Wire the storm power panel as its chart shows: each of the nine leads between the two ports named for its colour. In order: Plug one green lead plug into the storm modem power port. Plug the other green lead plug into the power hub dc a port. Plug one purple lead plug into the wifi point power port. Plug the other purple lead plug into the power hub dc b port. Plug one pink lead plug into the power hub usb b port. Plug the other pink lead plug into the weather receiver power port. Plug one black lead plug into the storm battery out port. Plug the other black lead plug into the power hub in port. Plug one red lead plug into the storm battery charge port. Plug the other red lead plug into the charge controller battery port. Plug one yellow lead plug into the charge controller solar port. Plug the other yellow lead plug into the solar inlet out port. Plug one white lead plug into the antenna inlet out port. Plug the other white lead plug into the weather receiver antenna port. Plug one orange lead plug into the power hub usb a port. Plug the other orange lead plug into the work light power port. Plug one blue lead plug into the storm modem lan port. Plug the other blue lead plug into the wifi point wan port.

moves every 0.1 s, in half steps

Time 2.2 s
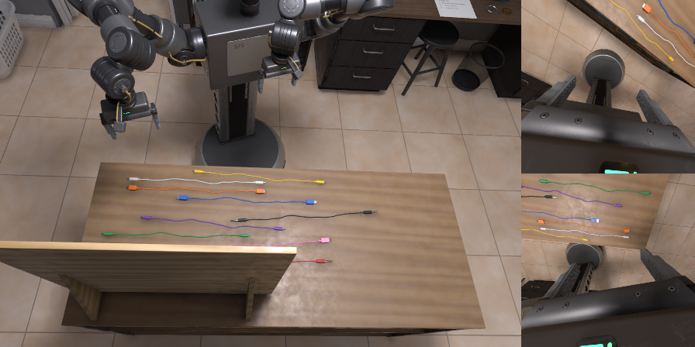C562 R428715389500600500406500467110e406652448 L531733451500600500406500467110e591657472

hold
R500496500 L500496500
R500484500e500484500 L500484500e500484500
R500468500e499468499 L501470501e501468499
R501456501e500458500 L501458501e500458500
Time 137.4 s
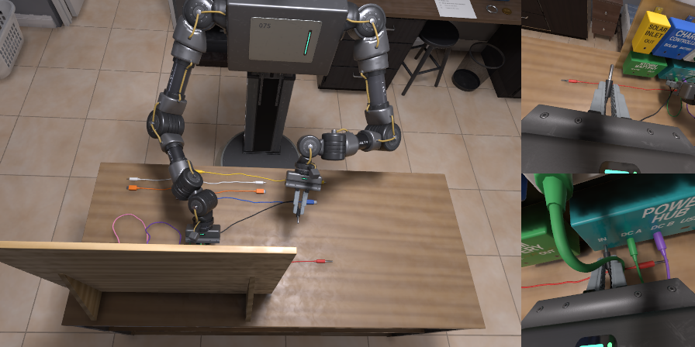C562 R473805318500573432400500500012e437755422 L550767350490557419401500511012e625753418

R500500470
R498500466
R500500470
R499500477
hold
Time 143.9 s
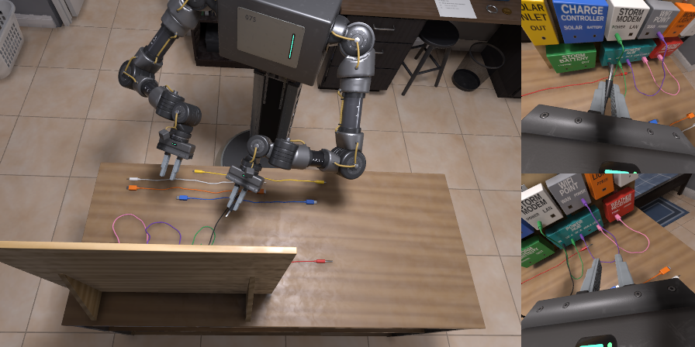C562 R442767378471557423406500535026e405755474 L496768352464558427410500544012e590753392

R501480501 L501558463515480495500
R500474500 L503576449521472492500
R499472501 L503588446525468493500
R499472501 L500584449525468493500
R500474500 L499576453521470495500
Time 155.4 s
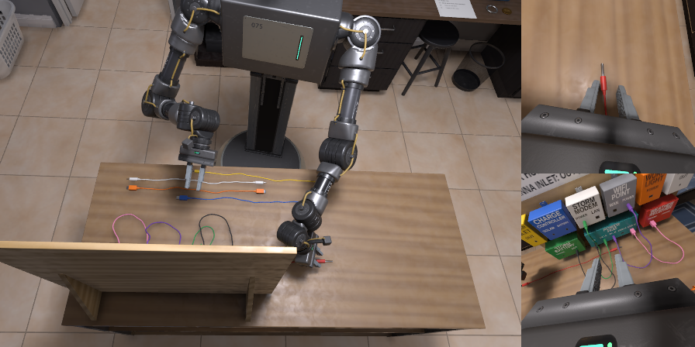C562 R465757364485557419402500518026e424767453 L575807322556582485474500403032e582747396

hold
L501502501
L507508501
L511516502
L514524502
L517528502
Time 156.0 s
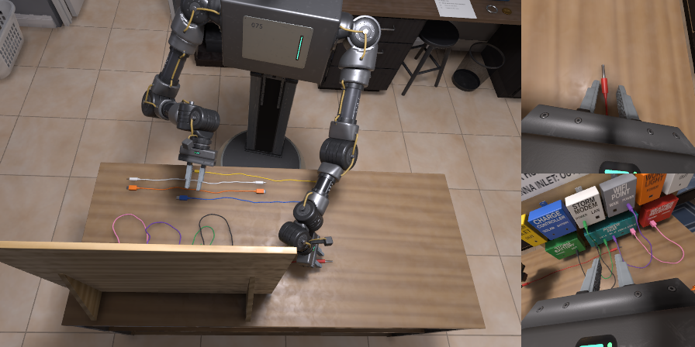C562 R465757364485557419402500518026e425767453 L577811323556582485474500403032e583748397

L511524502
L504520501
L500516500
L499512499
L500508500
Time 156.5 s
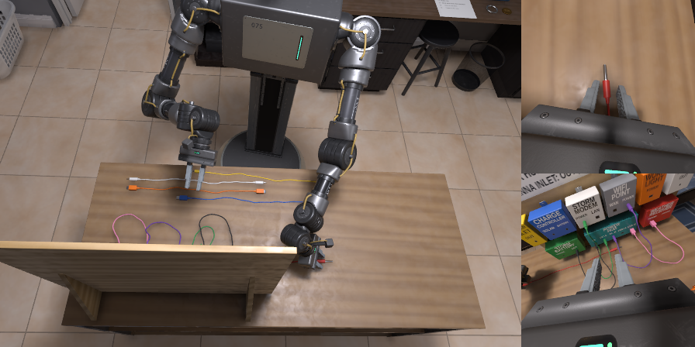C562 R465757364485557419402500518026e425767453 L578816323556582485474500403032e582748397

L499504501
L499504501500500500468
hold
hold
L500504500
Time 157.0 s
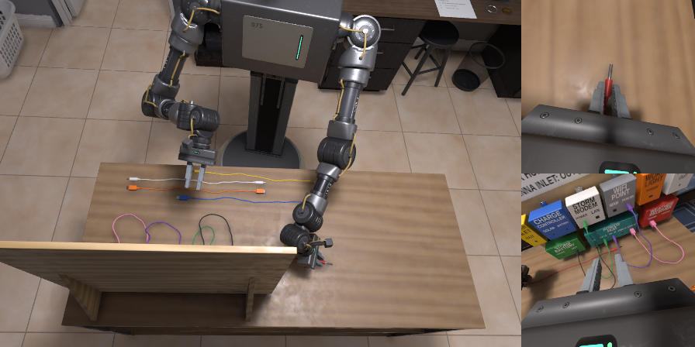C562 R465757365485557419402500518026e424767453 L578816323556582485474500403012e581748397

hold
hold
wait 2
L501488499
L501470499
L503454500
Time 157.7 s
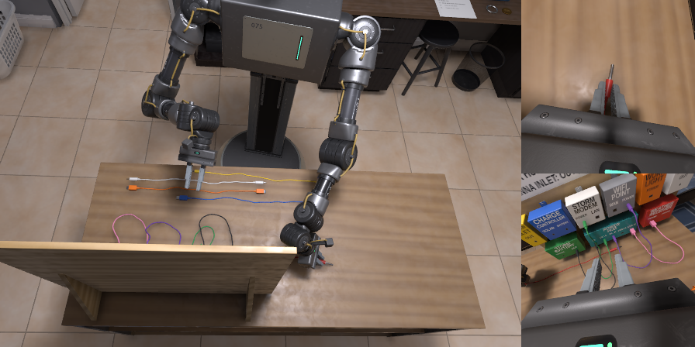C562 R465757364485557419402500518026e425767453 L578813323555582485474500403012e584749397

L501448501
L500458500
L500474500
L500488500
L500496500
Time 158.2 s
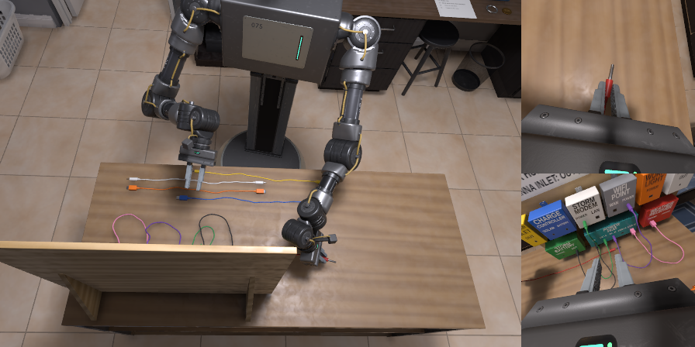C562 R465757364485557419402500518026e425767453 L578804323555582485474500403012e587750397

hold
hold
hold
B500500501
B500500509
B500500523
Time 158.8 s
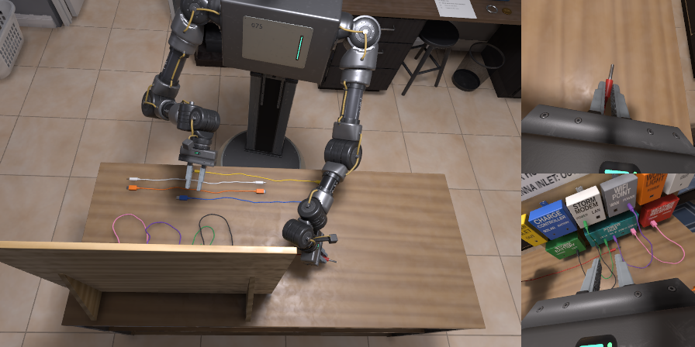C562 R466757364486557419401500517026e425767452 L579804323556582486475500403012e588749398

R503500500 L504500501 B500500539
R506500500 L507502501 B500500553
R507500498 L507502501 B500500562
B500500566
B500500568
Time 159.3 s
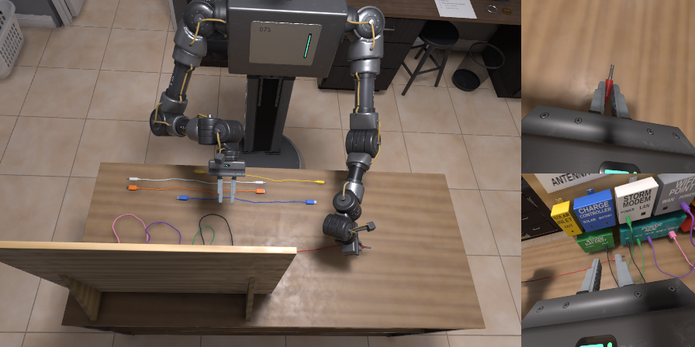C562 R496757353503557418400500497026e437767431 L615804337557582497495500400012e608750411

B500500565
B500500557
B500500545
B500500532
R496500502 L496498499 B500500515
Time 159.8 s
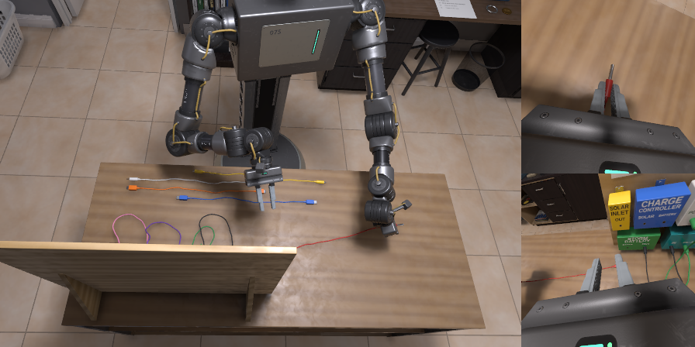C562 R525757349518557420402500478026e453767414 L645804355557582508514500401012e624750428

R493500502 L494498497
R494500500
hold
hold
hold
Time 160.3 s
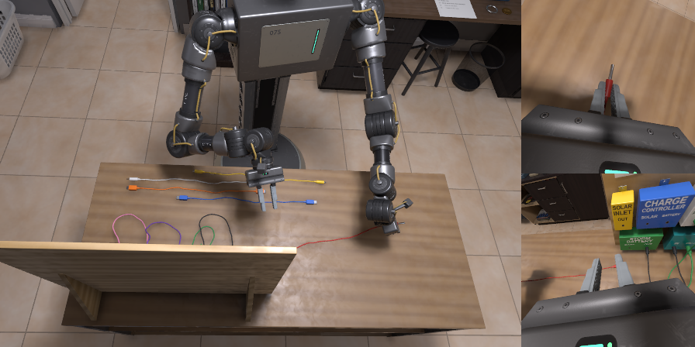C562 R526757349519557420403500477026e453767414 L646804356557582509515500401012e624750428

hold
hold
hold
R500504500 L500498500
R500512500e500512500 Le504512501
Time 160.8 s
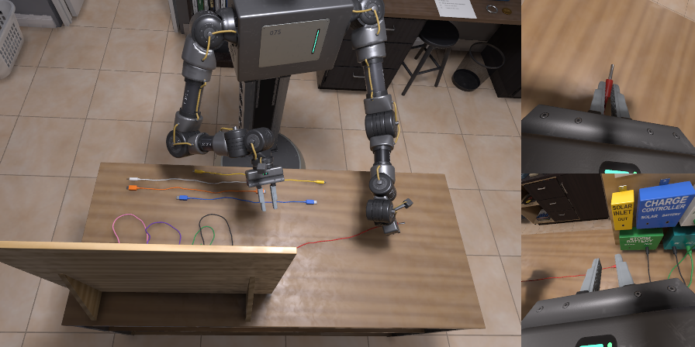C562 R526758349519557420403500477026e453767414 L646804356557582509515500401012e624750428

R500520500e503524500 Le507522501
R500528500e504532501 Le507530501
R500532500e501534501 Le507530501
R500532500e500534500 Le507530498
R501528501e501530499 Le507526498
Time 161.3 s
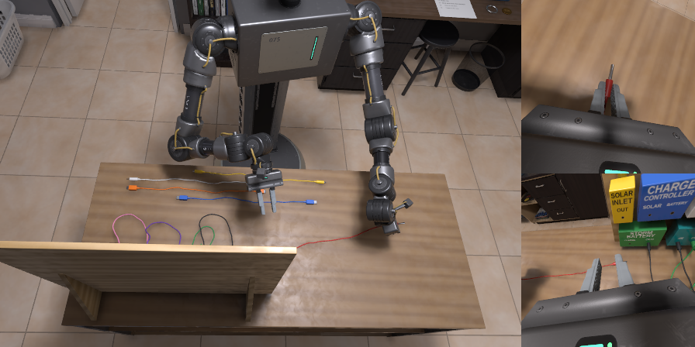C562 R526765349519557420403500477026e453775414 L646804356557582509515500401012e626757428

R501522501e500524500 L501500501e504520498
R500514500e500514500 Le501512499
L500500500
R499500501
hold
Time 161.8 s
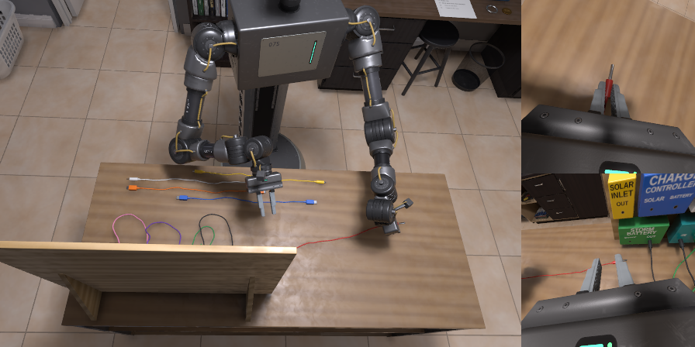C562 R526769349519557420403500477026e453778414 L646804356557582509515500401012e627760428

hold
hold
R501512490503508500500
R502526480504518498500
R504542466508532497500
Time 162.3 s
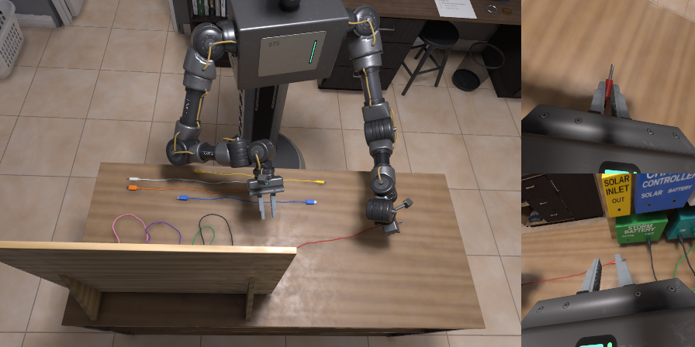C562 R526772346512559420401501486026e452775409 L646804356557582509515500401012e627760428

R504554455511542497500
R506556454513546495500
R507554460513548495500
R505552464514550494500
R506546467514548494503
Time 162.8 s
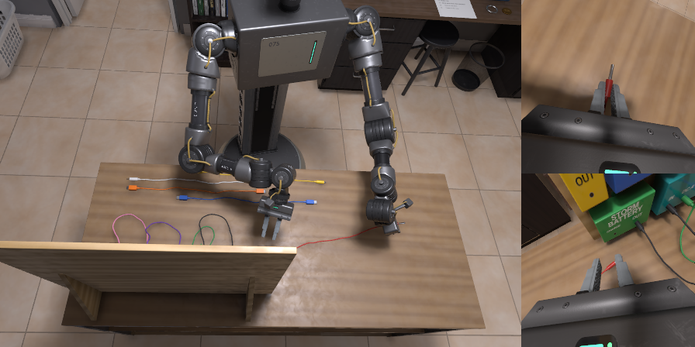C562 R528787334480568429405505531026e465767398 L646804356557582509515500401012e627760428

R506546470514548494500
R504542471511548494504
R505540477511548494500
R503538481512550492500
R501536487510550492500
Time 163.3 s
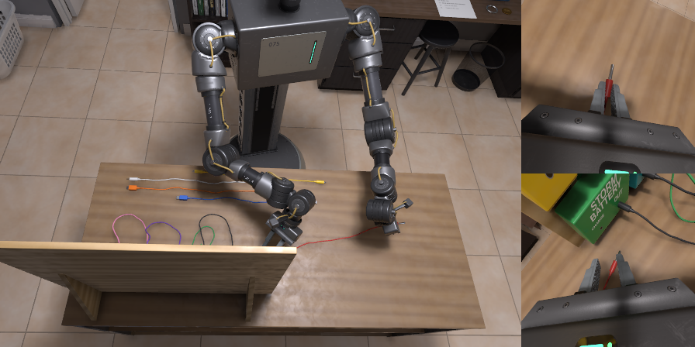C562 R529799327457577453430504571030e486764396 L646804356557582509515500401012e627760428

R501532490508548494500
R498530496508548494500
R497528500507546493500
R497522506505540494500
R498516509506534497500
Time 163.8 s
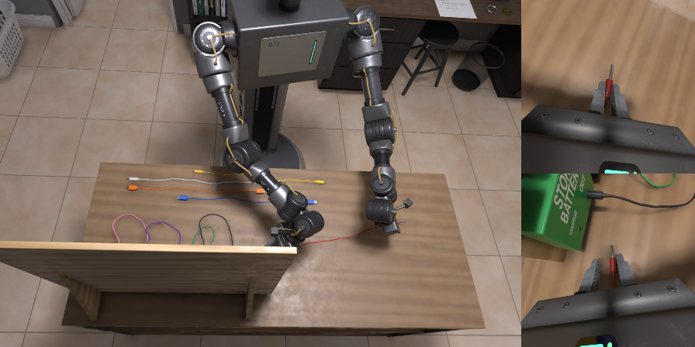C562 R528806327446581479466501594030e504756395 L646804356557582509515500401012e627760428

R498510509504522498500
R497506506503512500500
R499502501500506500500
hold
hold
hold
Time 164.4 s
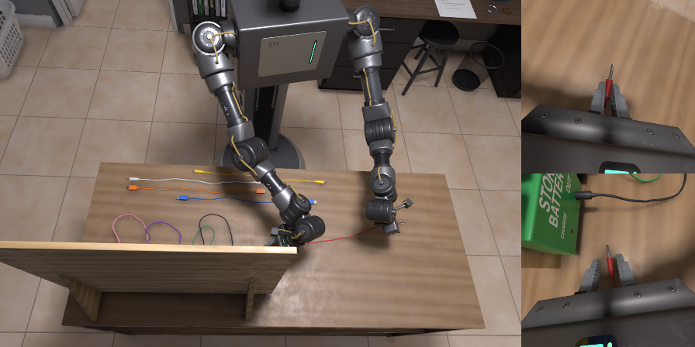C562 R528807328444582485475500597030e509752395 L646804356557582509515500401012e627760428

R501510501
R501518501
R504526501
R506528500
R503524500
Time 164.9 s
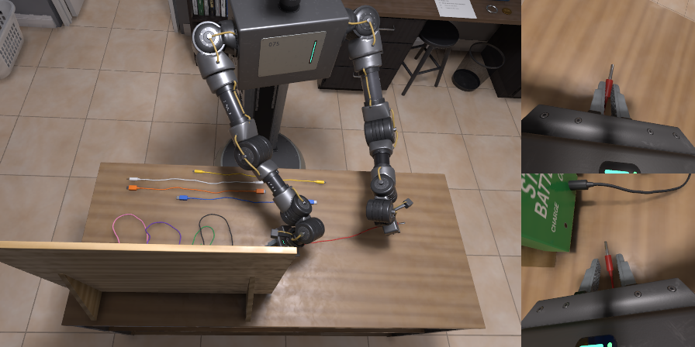C562 R528813328444582486475500597030e513750396 L646804356557582509515500401012e627760428

R501518501
R500514500
R501512499
R501508499
R500504500
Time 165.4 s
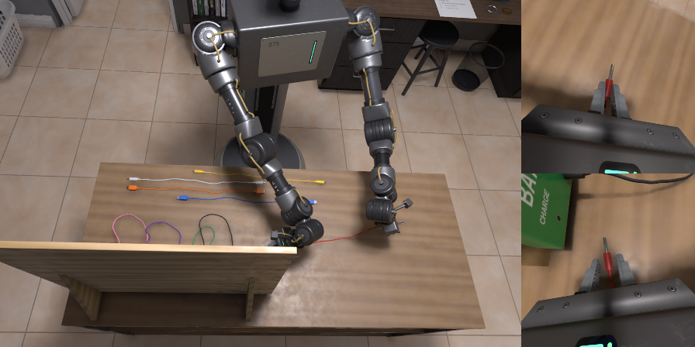C562 R529816328444582485475500597030e517747397 L646804356557582509515500401012e627760428

hold
hold
R500504500501500499470
hold
hold
hold
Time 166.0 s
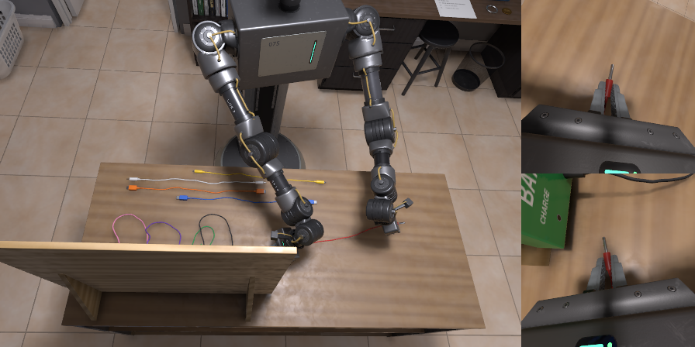C562 R529816328445582485475500597012e517747397 L646804357557582509515500401012e627760428

hold
hold
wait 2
R499486501497498503500 L499482499499502499500
R497464500495494506500 L497462497496506499500
R497442500493486507500 L493448496493516496500
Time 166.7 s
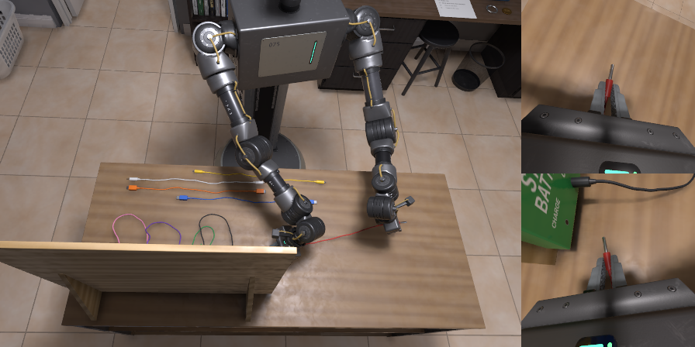C562 R529811328443580481471502596012e513751397 L646799356558582505512498401012e628760429

R499426504489478509500 L490440496493526493500
R499422507486468509500 L487444496492534490500
R498428509489460509500 L484452496492540490500
R495434509490456508500 L480462498495544490500
R496442510492454506500 L479472500495544490500
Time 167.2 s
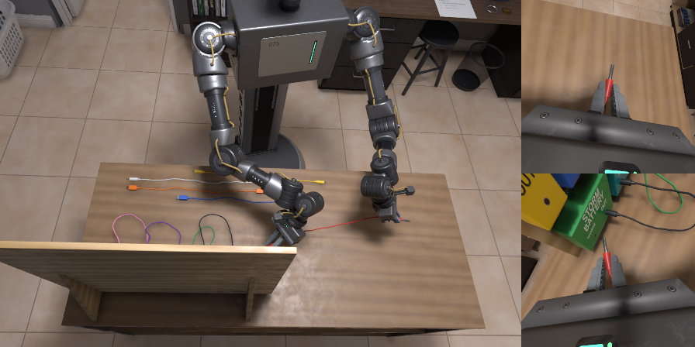C562 R528792329450573454440509580012e491758393 L641786355561576478476492403012e634764435

R496448513493452505500 L477476501495544490500
R496452516492452503500 L475480504495544490500
R496458516492452503500 L472482507494544492500
R496460516493452505500 L468482509494544492500
R497464519493452505500 L465482512495544490500
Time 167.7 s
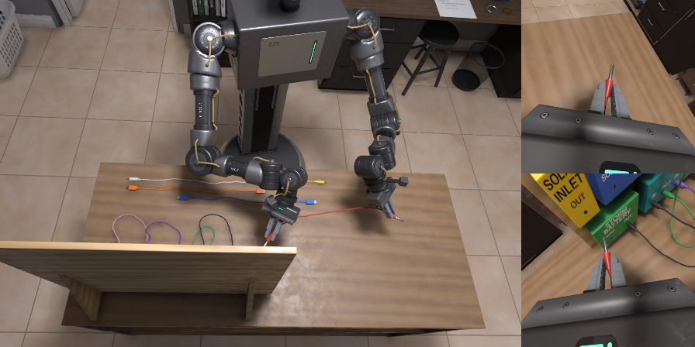C562 R528780334474568431411510544012e472761393 L634780357552569450438491422012e639770445

R497466521493454505500 L461482513494544489500
R496468526493454505500 L457480518492544490500
R496470529493452505500 L453478522494544492500
R497472533492454506500 L446476527495544490500
R496474534490456508500 L440474530494542489500
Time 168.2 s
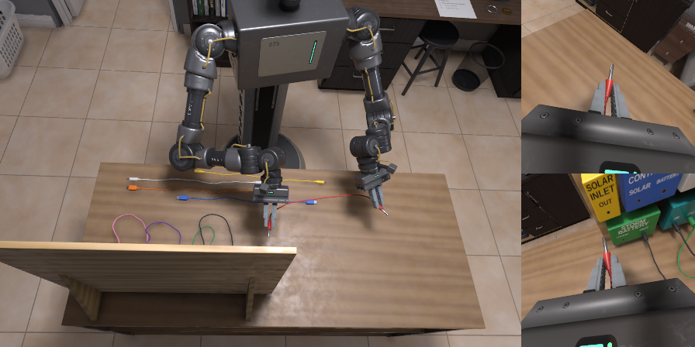C562 R527772342504562422400507501012e457768400 L620774362533562428411495455012e638778455

R495480536492460509500 L442472531495536490500
R496486534492466509500 L446474532497530492500
R497488527490476508500 L457478526495522493500
R498492517493486505500 L471484517497514494500
R500496508497492503500 L486492509
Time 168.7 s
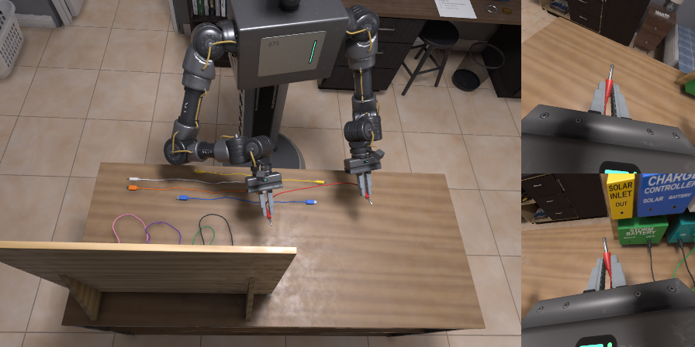C562 R526768349519557420403500477012e450774410 L609769369520557421403500476012e627786462

R500502503 L494498503500502500500
L500500500
hold
hold
B500500496
B500500485
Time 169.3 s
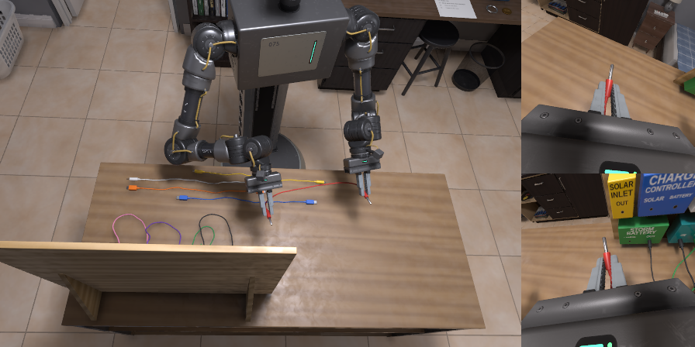C562 R526769349519557420403500476012e450775411 L609769369519557420403500476012e626787462

B500500469
R496500502 L496498499 B500500454
R494500500 B500500443
B500500435
R499498501 L497500500 B500500432
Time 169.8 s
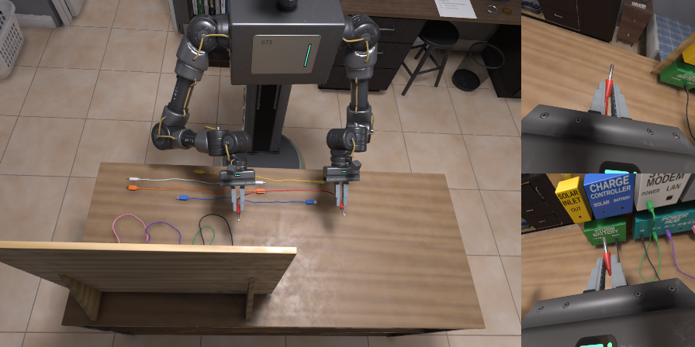C562 R498769353504558418400500495012e435775428 L583769357504557418400500495012e617787445

B500500434
B500500438
L503500500 B500500447
R500500500 B500500462
R503500500 L504500501 B500500477
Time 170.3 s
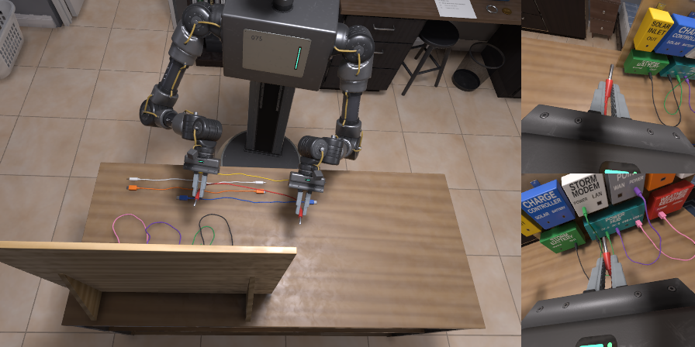C562 R467769364487557419401500516012e421776450 L551768350487557419401500516012e603787428

R504500498
R506498497 L506500500
hold
hold
hold
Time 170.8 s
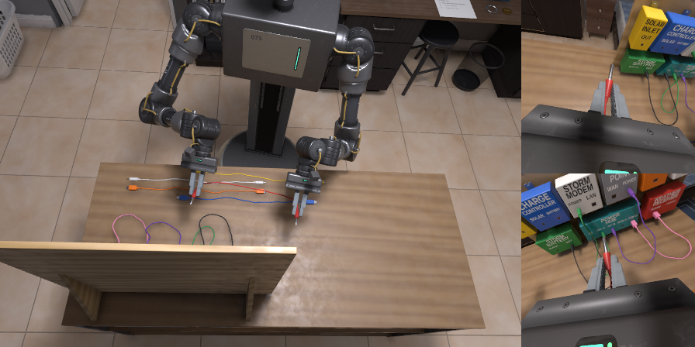C562 R465768364486557419402500517012e421775451 L549769350486557419401500517012e602787428

L485512492503498500500
L469530483508496500500
L448550471515492498500
L423566465521490498500
L412572463521490498500
